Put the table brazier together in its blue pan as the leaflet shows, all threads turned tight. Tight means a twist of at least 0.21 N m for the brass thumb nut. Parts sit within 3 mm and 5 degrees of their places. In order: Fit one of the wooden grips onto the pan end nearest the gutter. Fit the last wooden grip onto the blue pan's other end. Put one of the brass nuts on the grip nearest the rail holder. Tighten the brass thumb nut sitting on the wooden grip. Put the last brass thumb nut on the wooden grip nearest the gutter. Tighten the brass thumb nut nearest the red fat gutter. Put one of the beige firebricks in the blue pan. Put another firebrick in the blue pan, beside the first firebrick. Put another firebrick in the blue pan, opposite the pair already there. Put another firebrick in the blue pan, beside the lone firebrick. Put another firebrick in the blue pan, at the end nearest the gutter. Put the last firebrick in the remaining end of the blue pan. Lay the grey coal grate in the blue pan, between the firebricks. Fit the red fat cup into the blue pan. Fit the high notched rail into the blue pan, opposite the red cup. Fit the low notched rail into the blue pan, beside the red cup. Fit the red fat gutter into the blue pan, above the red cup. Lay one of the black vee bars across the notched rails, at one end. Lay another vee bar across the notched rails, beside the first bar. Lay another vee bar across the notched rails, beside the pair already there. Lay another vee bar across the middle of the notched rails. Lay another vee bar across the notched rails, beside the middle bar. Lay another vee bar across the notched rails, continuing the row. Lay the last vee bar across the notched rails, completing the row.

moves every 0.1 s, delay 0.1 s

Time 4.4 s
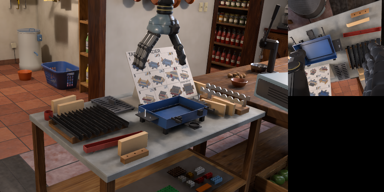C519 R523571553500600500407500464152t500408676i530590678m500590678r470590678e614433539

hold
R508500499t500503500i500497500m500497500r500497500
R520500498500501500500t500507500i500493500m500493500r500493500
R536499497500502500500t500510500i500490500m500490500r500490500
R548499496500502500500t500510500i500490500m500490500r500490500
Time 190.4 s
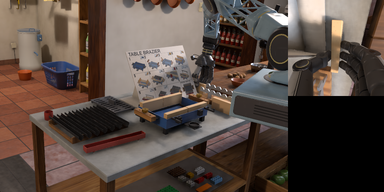C519 R591636705484598486574521564016t500480675i530519678m500519678r470519678e583512616

R502467500t500517493
R505456500
R510448499
R520449498
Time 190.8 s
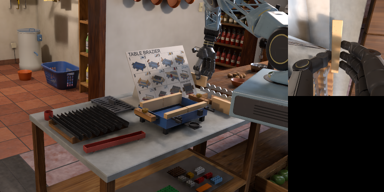C519 R592623705484598487574521564015t500480675i530519678m500519678r470519678e582505613

R532455497500500499500
R541469490
R543484480e510476492
R530495466e500474487
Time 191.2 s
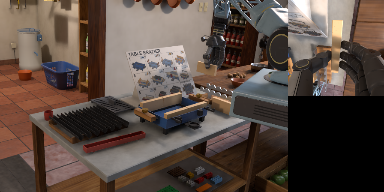C519 R605607702485598487574520564015t500480675i530519678m500519678r470519678e587492610

R507498454500500499500
R485498447
R472498446
R468499449
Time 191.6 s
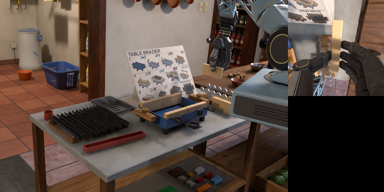C519 R606607683485598488574520564015t500480675i530519678m500519678r470519678e583480602

R467499451e475474467
R466498451
R465498451500500499500
R466499451
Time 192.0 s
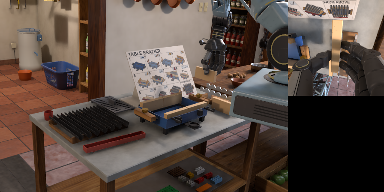C519 R592607664485598488575519564015t500480675i530519678m500519678r470519678e574468589

R466499451
R466498451
R467498452t500516494e484482465
R467498451500499499500e485484464
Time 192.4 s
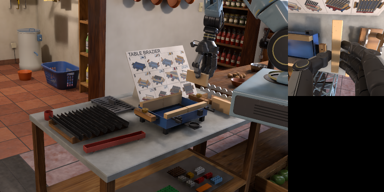C519 R580607647486598488575518564015t500480675i530519678m500519678r470519678e567459575

R467499451e487484464
R466499451
R467499452
R467498452
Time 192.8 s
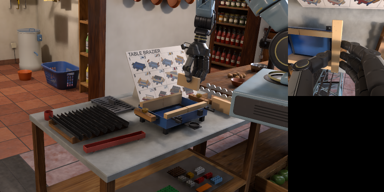C519 R564607625487598488575517564015t500480675i530519678m500519678r470519678e562452561

R467498451500500500500
R467498451
R467499451e492490465
R467499452t500515494e492492466
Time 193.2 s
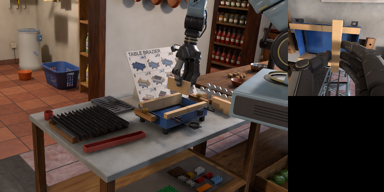C519 R550607606487599489575517564015t500480675i530519678m500519678r470519678e559446547

R466499452e494492466
R467499452500500500500e497492468
R468499451
R469500454
